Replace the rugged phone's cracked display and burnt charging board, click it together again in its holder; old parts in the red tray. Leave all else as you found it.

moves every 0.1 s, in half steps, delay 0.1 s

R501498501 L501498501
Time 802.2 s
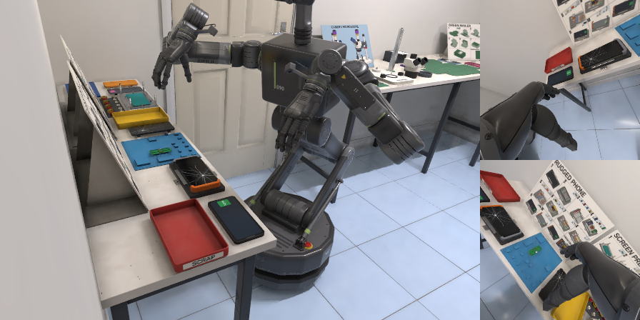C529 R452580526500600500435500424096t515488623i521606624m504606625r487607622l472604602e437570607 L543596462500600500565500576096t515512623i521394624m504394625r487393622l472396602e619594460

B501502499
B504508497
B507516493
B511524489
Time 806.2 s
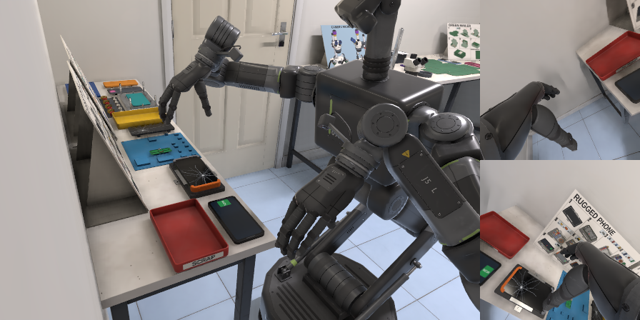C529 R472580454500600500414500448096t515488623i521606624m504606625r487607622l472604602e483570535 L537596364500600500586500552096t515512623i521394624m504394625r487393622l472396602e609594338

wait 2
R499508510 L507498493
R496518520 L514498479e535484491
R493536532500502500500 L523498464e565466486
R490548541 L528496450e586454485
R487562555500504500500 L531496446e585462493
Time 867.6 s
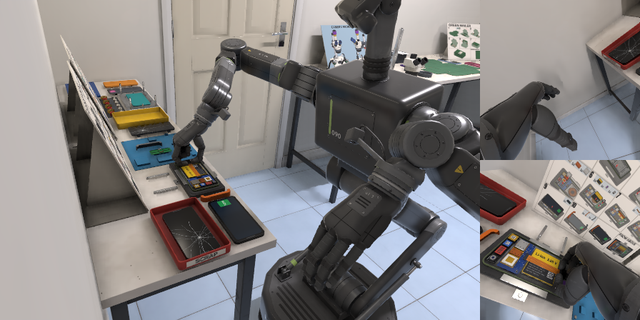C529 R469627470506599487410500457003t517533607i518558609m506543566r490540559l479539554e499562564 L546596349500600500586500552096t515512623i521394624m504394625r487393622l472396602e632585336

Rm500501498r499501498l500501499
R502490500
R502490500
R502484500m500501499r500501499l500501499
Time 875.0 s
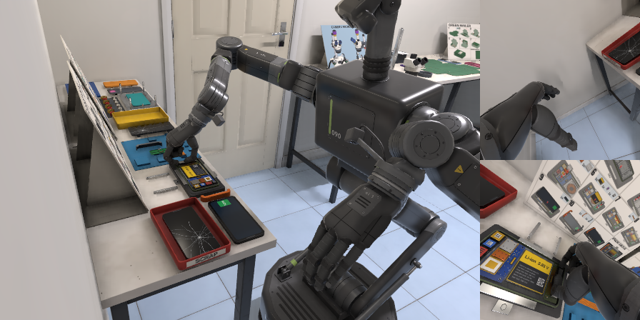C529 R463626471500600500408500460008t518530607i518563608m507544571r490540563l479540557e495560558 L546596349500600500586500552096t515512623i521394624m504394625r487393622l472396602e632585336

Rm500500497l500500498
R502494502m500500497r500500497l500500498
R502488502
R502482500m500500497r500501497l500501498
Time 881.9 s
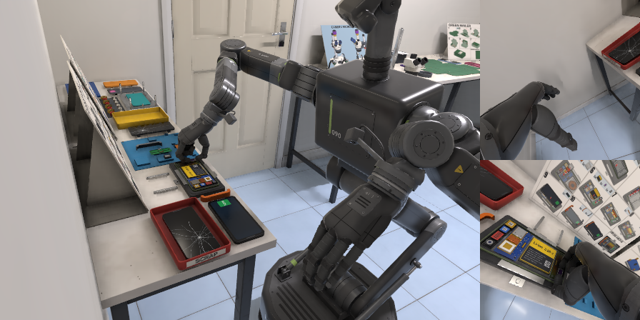C529 R471627475500600500408499460006t518531606i518561608m507544573r490540565l479539558e499563564 L546596349500600500586500552096t515512623i521394624m504394625r487393622l472396602e632585336

Ri501494497m500500497r500500497
Rt500505497m500500497r500500497l500500498
R500492500m500500497r500500497l500500498
R500488500e500492500
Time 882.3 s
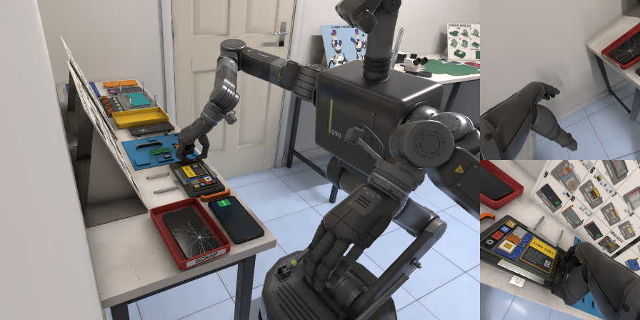C529 R471627475500600500408499460006t518531606i518561608m507544569r490540561l479540555e499563564 L546596349500600500586500552096t515512623i521394624m504394625r487393622l472396602e632585336

R500482500m500500497r500501497l500501498e500488498
R502480502
R502484502m500500497l500501498
Rr500501499
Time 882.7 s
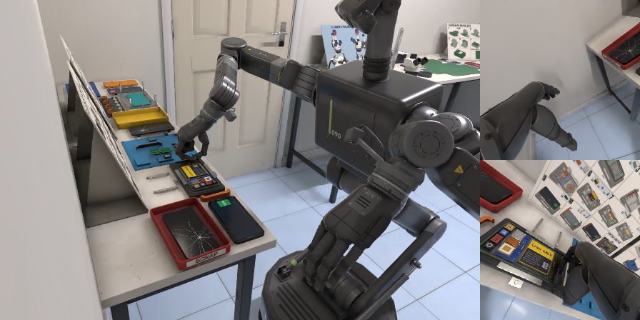C529 R471624475499600500408499460006t518531606i518561608m507544566r490540558l478541553e499561564 L546596349500600500586500552096t515512623i521394624m504394625r487393622l472396602e632585336

hold
R502498500t499504497m500501499r499501499
hold
R501496506
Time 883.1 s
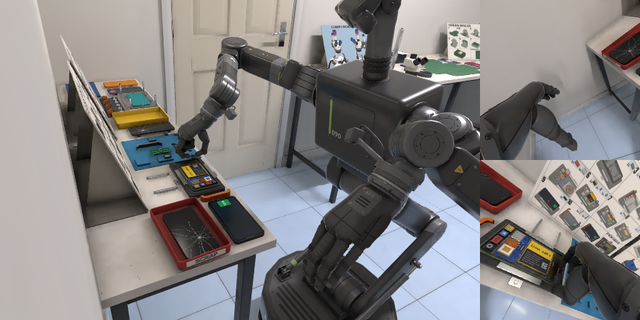C529 R471623475500600500408499460006t518531606i518561608m507544563r490542556l478541551e499561564 L546596349500600500586500552096t515512623i521394624m504394625r487393622l472396602e632585336

R501494516r500502499
R499492534498498498500
R499494554496494498500
R498500566494492497500
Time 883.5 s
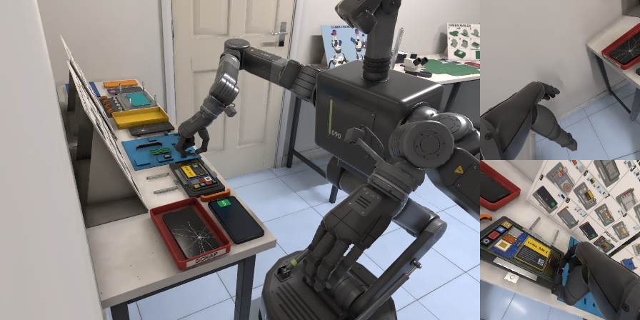C529 R471622480500600499409500460007t518531606i518561608m507545563r490543556l478541551e502562567 L546596349500600500586500552096t515512623i521394624m504394625r487393622l472396602e632585336

R498512568494492497500
R497520552496494498500
R499526530
R501522512
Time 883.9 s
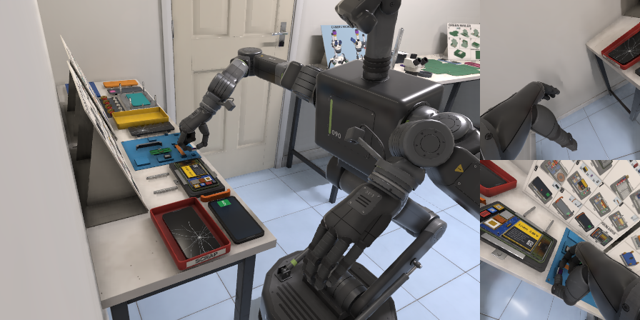C529 R470625490502600496410500455007t518531606i518561608m507545563r490543556l478541551e515571579 L546596349500600500586500552096t515512623i521394624m504394625r487393622l472396602e632585336

R502516502500500500500
R500508500
hold
Rt500502499i501497499
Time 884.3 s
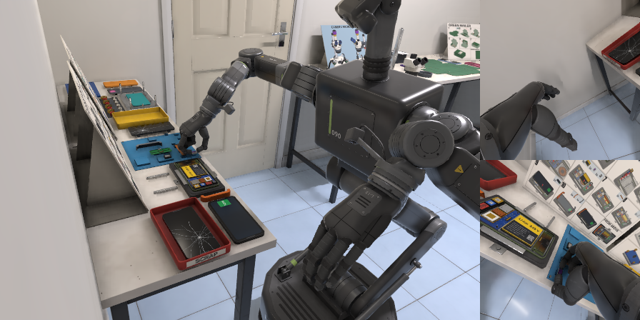C529 R470628492502600496411500455007t518531606i518561608m507545563r490543556l478541551e516572580 L546596349500600500586500552096t515512623i521394624m504394625r487393622l472396602e632585336

Rt501500500i500499500
Rt500499500i500501500
Rt500498500i500502500
Rt499497500i499503500
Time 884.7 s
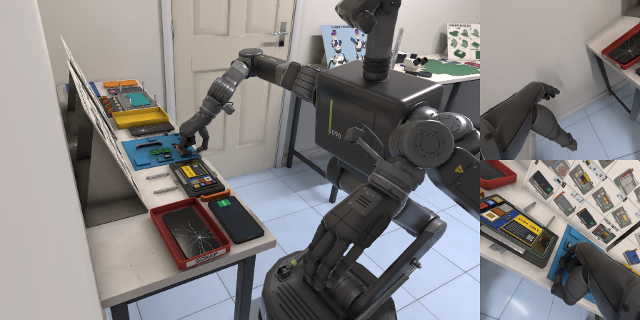C529 R470628492502600496411500455007t518531606i518562608m507545563r490543556l478541551e516572580 L546596349500600500586500552096t515512623i521394624m504394625r487393622l472396602e632585336

Ri499503500m500499505r500498504l500500503
Rt500499500m500498507r500499503l500499503
Ri500501500m500499507r500498506l501498506
Rm500500506r500499504
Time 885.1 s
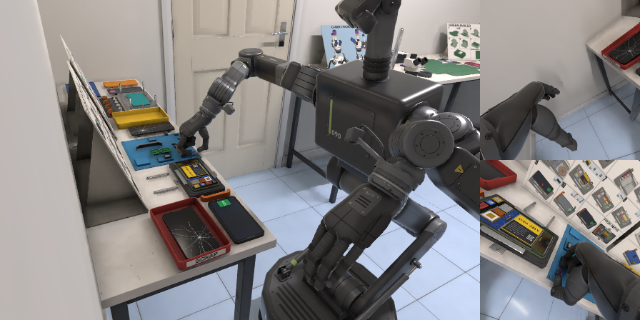C529 R470628492502600496411500455011t517528607i517565608m507543568r490542559l478541553e516572580 L546596349500600500586500552096t515512623i521394624m504394625r487393622l472396602e632585336

Rr500500504l500500503
Rr500500502l500500502
Rm499500501r500500502
hold
Rm500500501r500500502l501500501
R502490500r500499501
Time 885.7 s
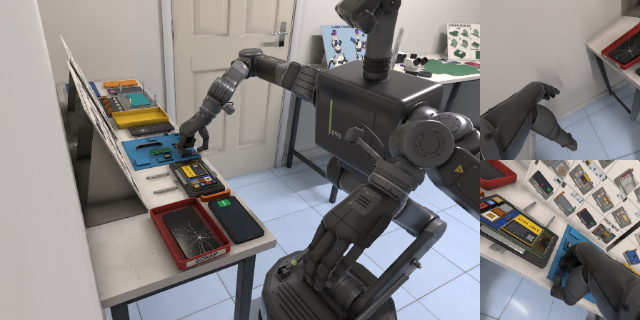C529 R470628492502600496411500455011t518528606i518565608m506543574r490541565l478539559e516572580 L546596349500600500586500552096t515512623i521394624m504394625r487393622l472396602e632585336

R502482498r500499501
R501474492
R498470482
R491474461502504502500
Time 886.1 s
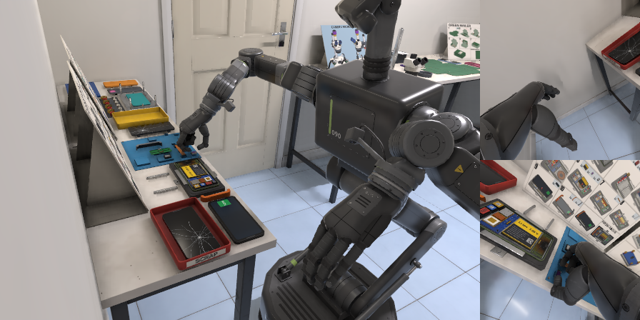C529 R470625491502600496411500455011t518528606i518565608m506543574r490540566l479539560e516572580 L546596349500600500586500552096t515512623i521394624m504394625r487393622l472396602e632585336

R487482441504506502500t500503500i500497500
R486492433506508503500t500501499i500499499
R487498437506508503500t500504499i501497499m500500498r500500499l500500499
R490502453504506502500t500503500i501497500m500501500r500500501l500499500
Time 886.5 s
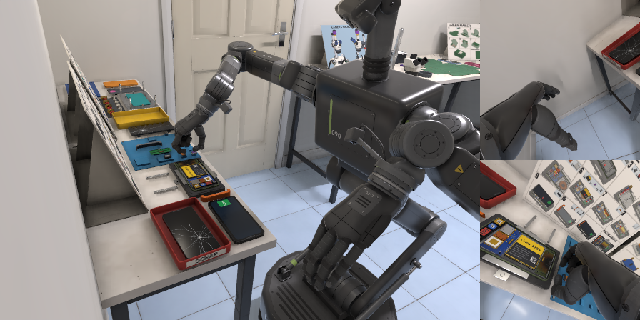C529 R468622480501600498409500459008t518530606i518564607m506543574r490540566l479539560e505565571 L546596349500600500586500552096t515512623i521394624m504394625r487393622l472396602e632585336

R495504469t500501500i500498500r500500499l500500499
R499504488m500500501r500500501l500500501
R502502498i500499500
R502502500t500502499i500497499m500500498r500500499l500500499
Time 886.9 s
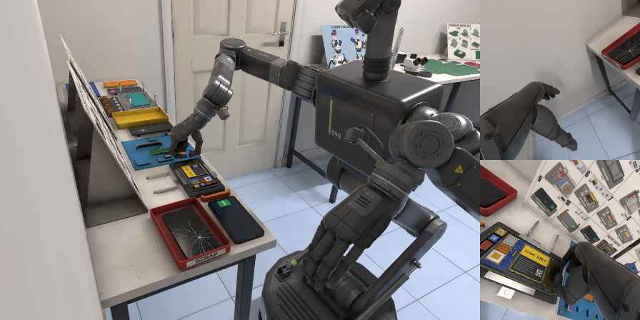C529 R467623474500600500408500461006t518532606i518561607m507544574r490540566l479539560e498562563 L546596349500600500586500552096t515512623i521394624m504394625r487393622l472396602e632585336

Rt500500501i500500501m499500500r500500499l501500500
Rt500502499i500498499m500500499l500500499
R502498502t500501501i500501501m500500501r500500501l500500501
Rm500500501
hold
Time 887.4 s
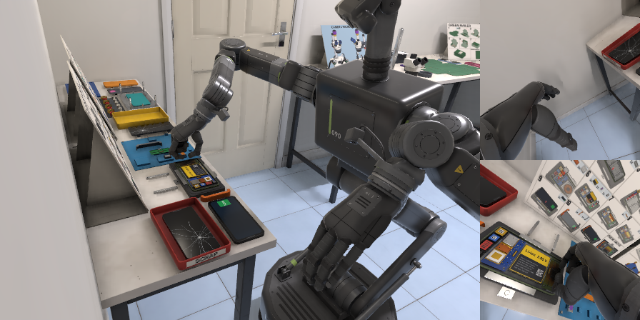C529 R466624474500600500408500460003t518533606i518560607m506544573r490540566l479539559e498562562 L546596349500600500586500552096t515512623i521394624m504394625r487393622l472396602e632585336

hold
R502506500500502500500
R502514500500504500500
R502516502
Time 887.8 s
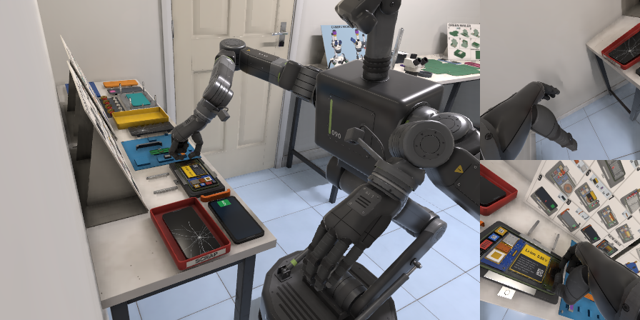C529 R467625474500600500408500461004t518534607i518561608m506543574r490540566l479539560e498562562 L546596349500600500586500552096t515512623i521394624m504394625r487393622l472396602e632585336

R500512502
hold
R502502500
hold
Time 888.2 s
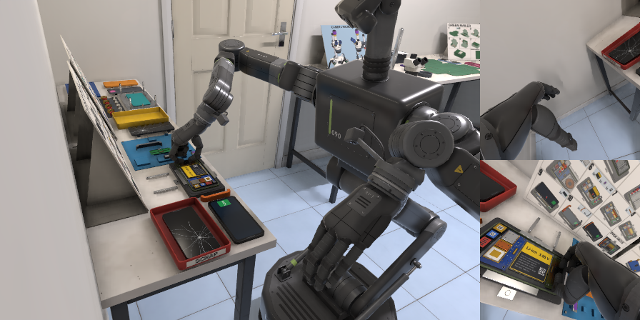C529 R466627474500600500407500462004t518534607i518561608m506543574r490540566l479539560e497563562 L546596349500600500586500552096t515512623i521394624m504394625r487393622l472396602e632585336

Rt500504500i501495500
hold
Ri500494500
Rt500498499i500499499
Rt500501498i500497498m500500499r500500499l500500499
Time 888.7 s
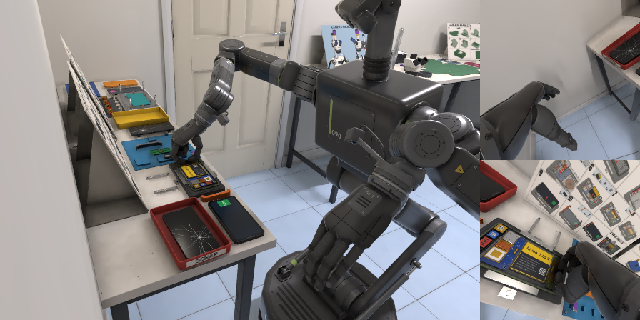C529 R467627474500600500408500462000t517536607i519556609m506543574r490540566l479539560e497563562 L546596349500600500586500552096t515512623i521394624m504394625r487393622l472396602e632585336

Rt500503498m500500497r500500497l501500497
Ri500497499
Rt501504498i501496498m500500497r500500497l501500497
R502496502t501505498i501495498m500500497r500500497
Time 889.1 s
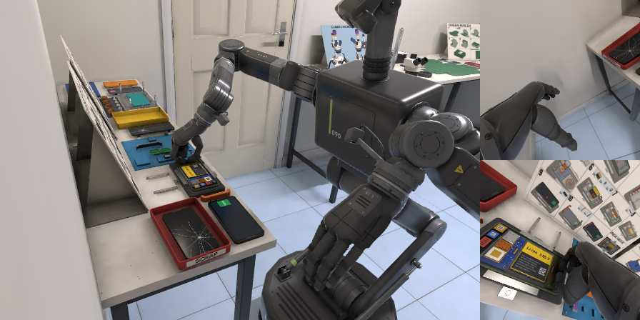C529 R467627474500600500407500462000t517535606i519555608m506544571r490540563l479539557e497563562 L546596349500600500586500552096t515512623i521394624m504394625r487393622l472396602e632585336

R502494502i501494497m500500497r500500497l500500498
R502492500t501506497m500500497l500501498
R502490500t500508496i501493496m500500497r500501498l500501498e499490494
R502490500t501508496m500500497r500501498l500501498
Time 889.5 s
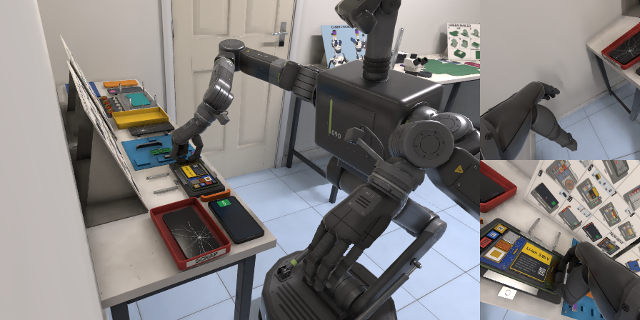C529 R467626474500600500408500462000t518535606i519555608m506544567r490540560l479540554e497563562 L546596349500600500586500552096t515512623i521394624m504394625r487393622l472396602e632585336

R502490500
R502488502i502492496m500501498r500501498l500501498
R500484502
R500484500
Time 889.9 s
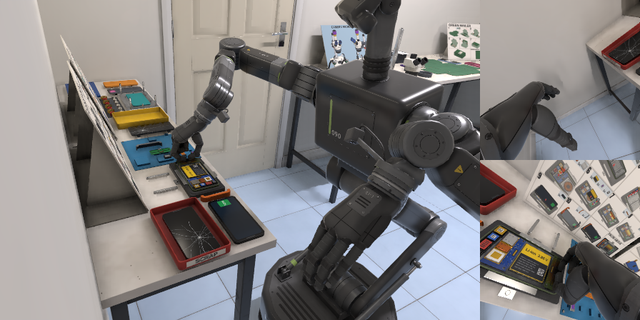C529 R467625474500600500408500462000t518535607i520555608m506544564r490541558l478541552e498561562 L546596349500600500586500552096t515512623i521394624m504394625r487393622l472396602e632585336

R502490500t500509495i500493496m500501499r499501499l500501499
hold
hold
Rm500500499r500501499
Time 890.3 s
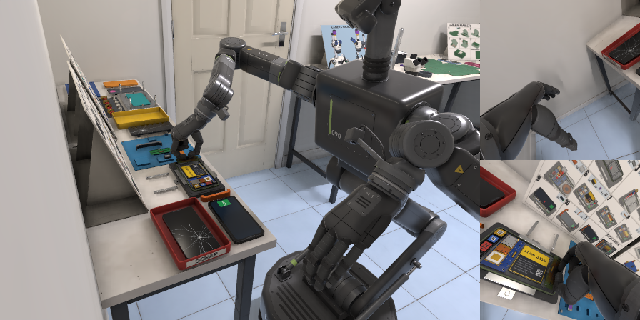C529 R467623474500600500407500462000t517535607i519555608m506545563r490542557l478542551e498561562 L546596349500600500586500552096t515512623i521394624m504394625r487393622l472396602e632585336

R502496500
R503488490
R504478476
R505478448
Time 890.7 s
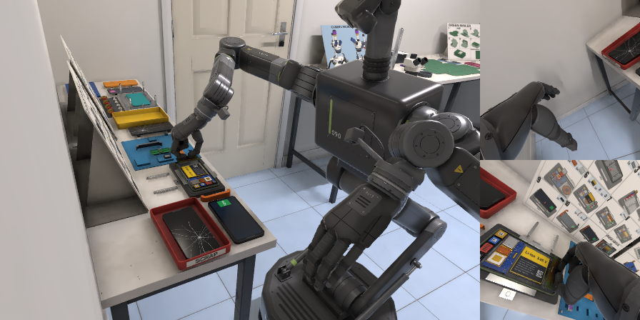C529 R467623474500600500407500462000t517535607i519555608m506545562r490543556l478542551e498560562 L546596349500600500586500552096t515512623i521394624m504394625r487393622l472396602e632585336

R509484422
R511492399
R512494387498498500500e450470381
R512496383e458474378
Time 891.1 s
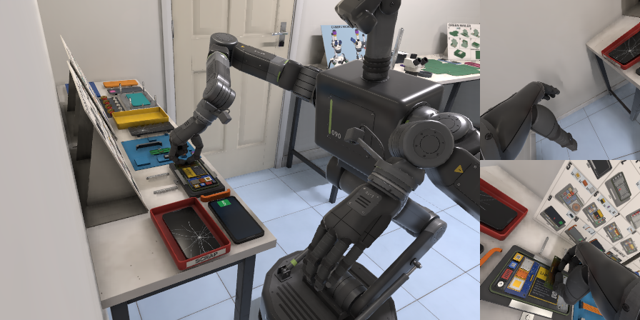C529 R468620460500600500407500462000t517535607i519555608m506545562r490543556l478542551e490555548 L546596349500600500586500552096t515512623i521394624m504394625r487393622l472396602e632585336

R512498383e467482377
R514498383498500500500e477486376
R514498383
R512496383496498500500
